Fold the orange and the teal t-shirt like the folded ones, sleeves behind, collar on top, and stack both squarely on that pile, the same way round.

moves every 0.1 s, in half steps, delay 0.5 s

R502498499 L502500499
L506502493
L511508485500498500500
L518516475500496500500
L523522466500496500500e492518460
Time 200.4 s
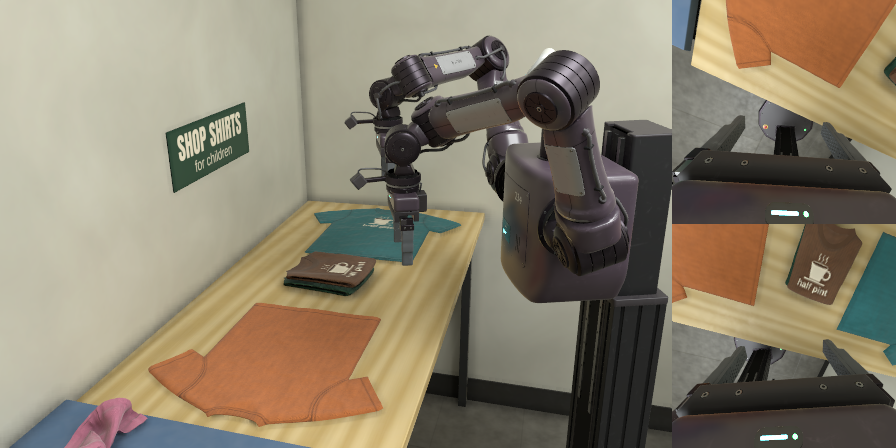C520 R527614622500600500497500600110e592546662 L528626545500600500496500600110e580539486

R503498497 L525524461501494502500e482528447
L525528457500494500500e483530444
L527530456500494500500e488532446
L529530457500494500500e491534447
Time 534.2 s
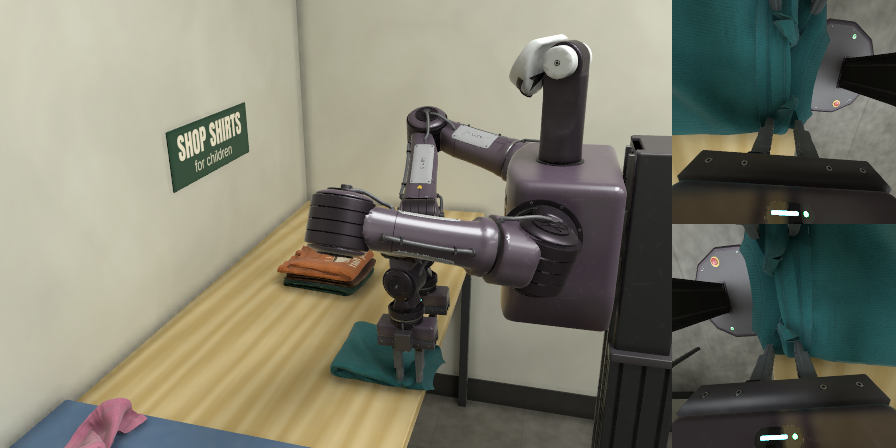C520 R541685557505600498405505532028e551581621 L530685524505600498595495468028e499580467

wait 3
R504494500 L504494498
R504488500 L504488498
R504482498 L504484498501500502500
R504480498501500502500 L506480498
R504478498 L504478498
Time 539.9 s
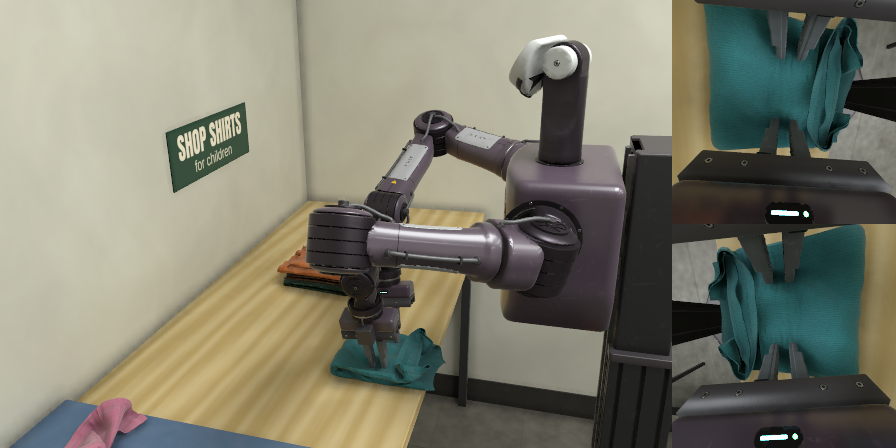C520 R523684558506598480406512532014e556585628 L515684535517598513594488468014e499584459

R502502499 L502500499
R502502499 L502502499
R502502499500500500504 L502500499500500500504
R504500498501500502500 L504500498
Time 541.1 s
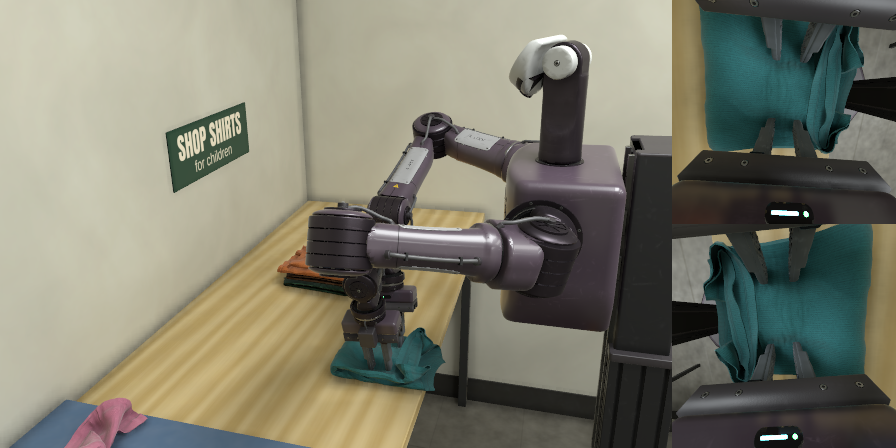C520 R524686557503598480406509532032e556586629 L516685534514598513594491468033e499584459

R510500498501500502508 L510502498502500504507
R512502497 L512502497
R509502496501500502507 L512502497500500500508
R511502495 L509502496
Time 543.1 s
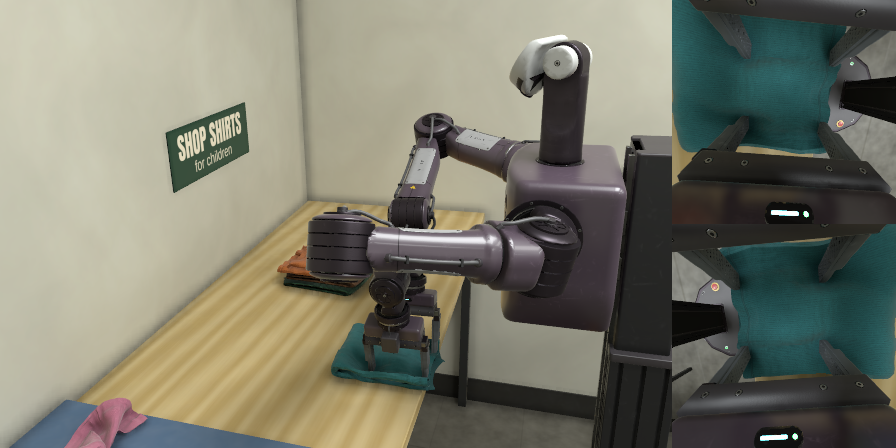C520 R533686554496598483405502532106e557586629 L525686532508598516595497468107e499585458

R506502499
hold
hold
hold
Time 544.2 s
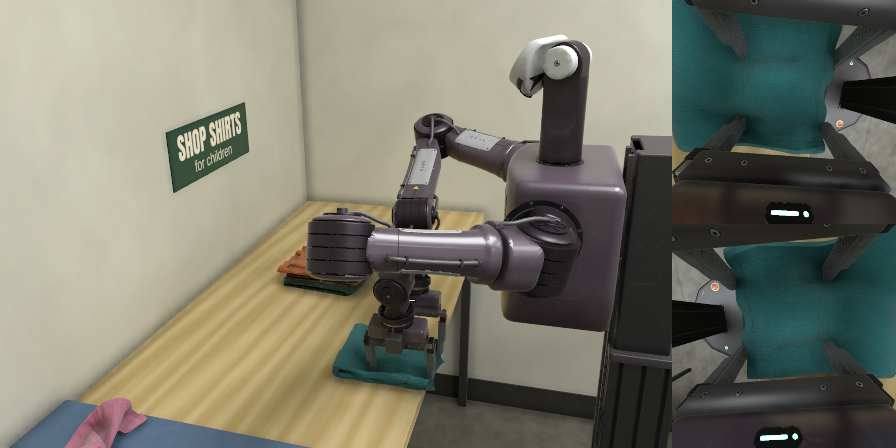C520 R534687554496598483405501532110e557586629 L526687531508598516595497468110e499586458

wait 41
R504502498
hold
L504500498
R506502498
R507502497 L506500499
R511502495 L510502498
R514502496 L514502496
R514502496 L513500495
R516502496 L513500495
R515502494 L514502496
R515502494 L514502496
R516502496 L514500496
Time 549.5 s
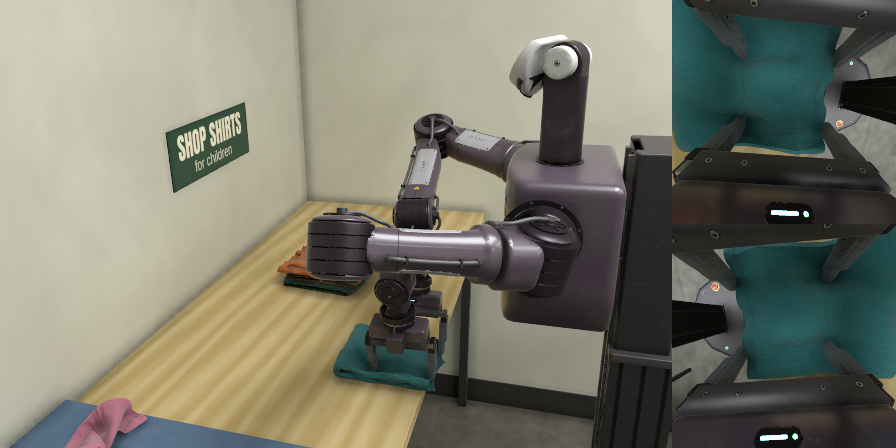C520 R535687554496598483405501532110e557587629 L527687531508598516595498468110e499586458

R516502496 L516500496
R514504496 L516502496
R513504495 L514502496
R511502495 L510502498
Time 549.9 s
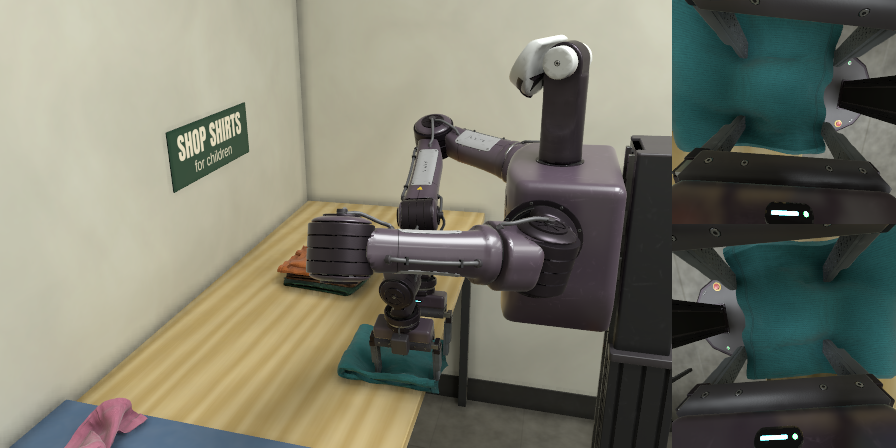C520 R537687553495598483405501532110e556587629 L530687530508598516595498468110e499586458

R510502498 L507502497
hold
hold
L504500500
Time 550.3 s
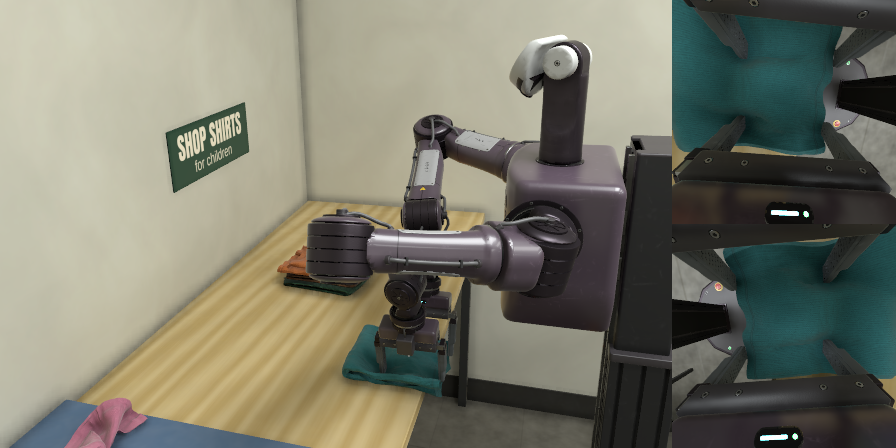C520 R540687552495598483405501532110e556587629 L532687530508598516595498468110e499587458

hold
hold
R504496498 L504496498500500500500
R504490500 L504490498
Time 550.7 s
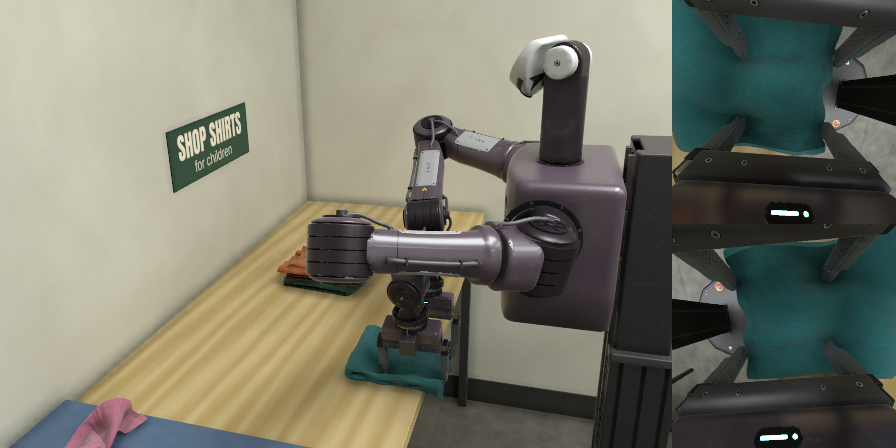C520 R540687552495598483405501532110e556587629 L533687529508598516595498468110e499587458

R504482500 L502482499500500500500
R504476498500500500500 L502474499501500502500
R502472499 L503470501
R500470500501500502500 L503470501499500503500
R500470500502500504500 L500470500501500506500
R498468501503500507500 L496468500501500508500
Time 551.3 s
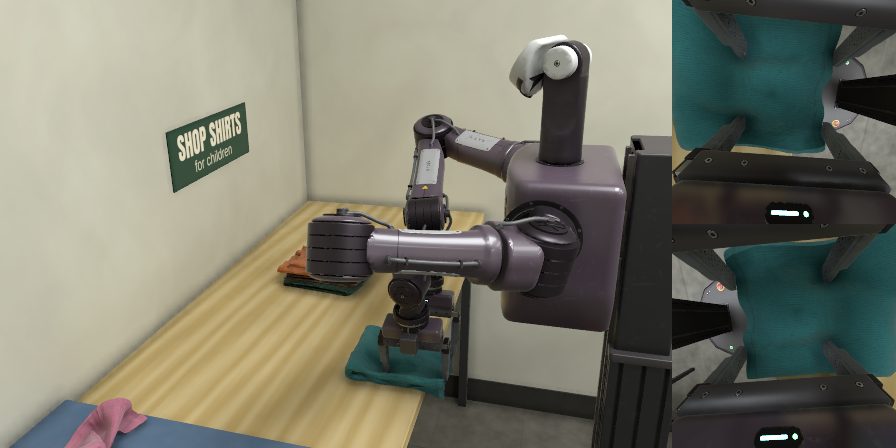C520 R541684552496598483405502532109e557586629 L533685529508598516595498468110e499585458

R492468506507502510500 L489466500502500510500
R487468510507500510500 L485468500502500514500
R482466514507500510500e511470500 L477468503502500514500e508468499
R476466521507500512500e514470503 L471466504503500512500
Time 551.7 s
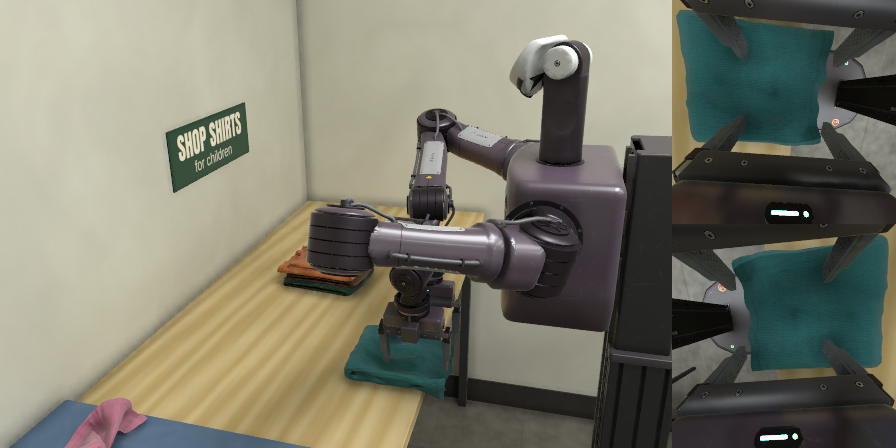C520 R541678552495598483405500532109e558583630 L533678529505599516595501468110e500581457

R474466522507500512500e516476506 L468466501503500512500
R472468521505500511500e518482507 L468466501501500513500
R477474518504500509500 L470472502500500511500
R482480514505500507500 L478480500501500508500
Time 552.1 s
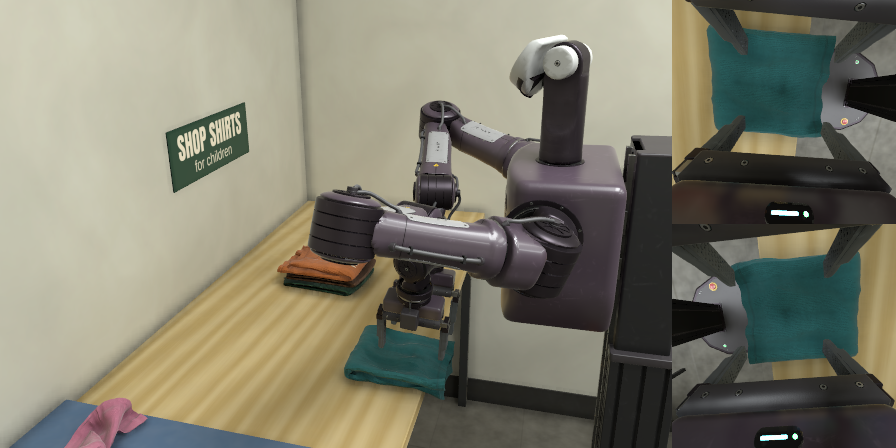C520 R538671554487598488406491532109e560577630 L529671529495598518594510468110e502575457

R492488508 L489490500
R498496501
hold
hold
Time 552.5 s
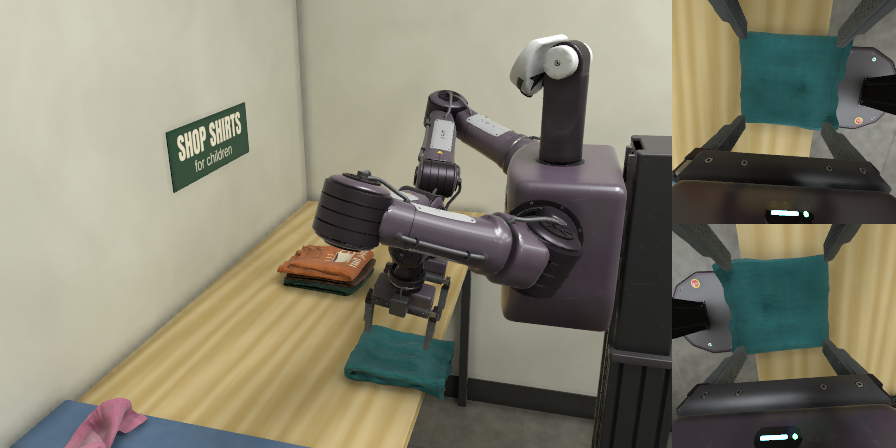C520 R532664559478597492407482531109e564572631 L522664530487597519593519468110e504570454

B499500500
B492500500
B479500501
B465500501
B453500501
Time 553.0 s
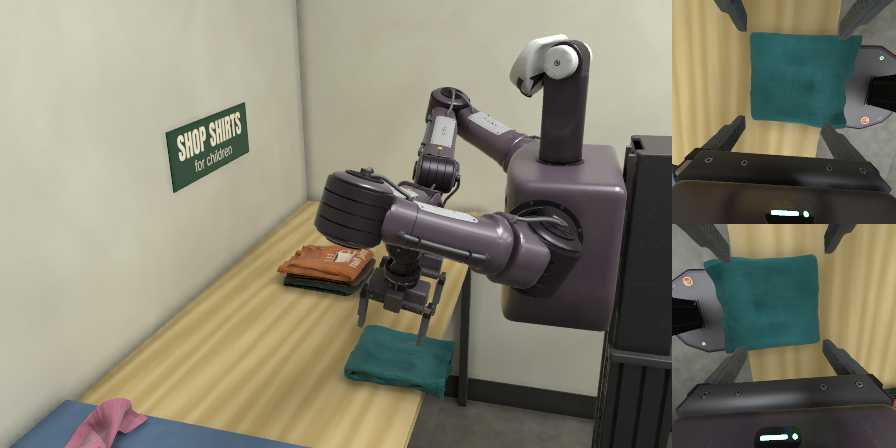C520 R530663560477597493407481531109e564571631 L520663530485597519593520469110e504570453

B445500502
B441500502
R498500501 B442500502
B447500501
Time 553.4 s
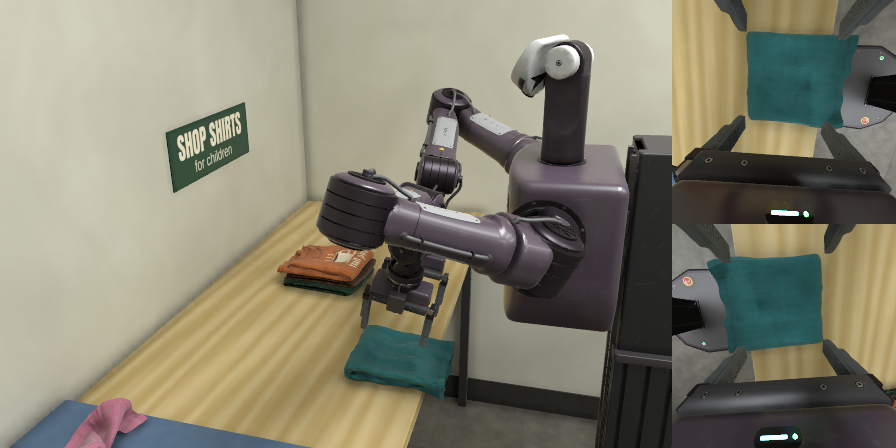C520 R535663558478597493407481531109e572571628 L525663528486597519593520469110e512570450

B456500501
B468500501
B482500501
hold
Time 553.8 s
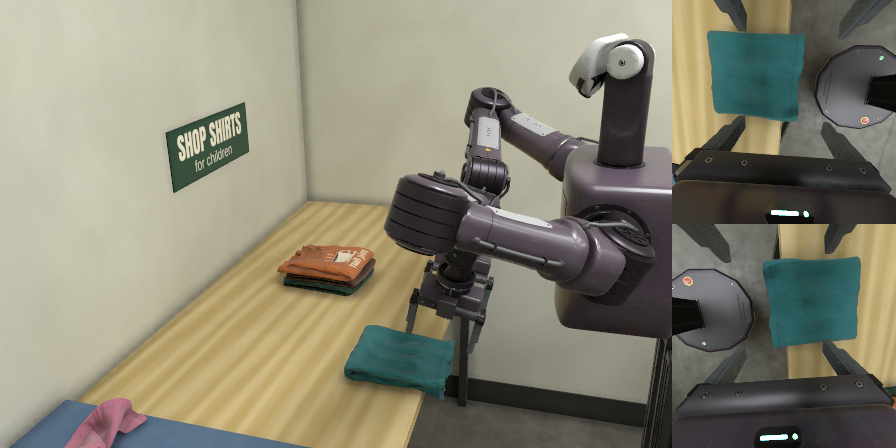C520 R560663549477597493407480530109e595571620 L550662519485597519593521469110e537570442

hold
hold
hold
hold
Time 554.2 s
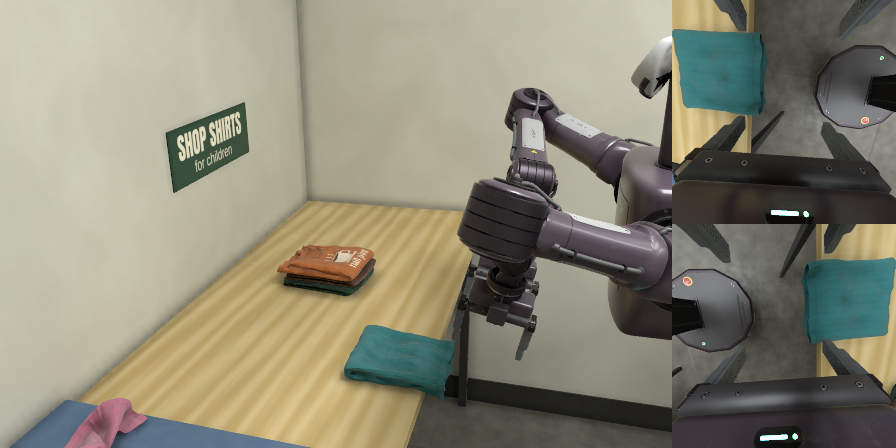C520 R576663543477597493407480530109e609572615 L567662513485597519593521470110e551570436

hold
hold
hold
hold
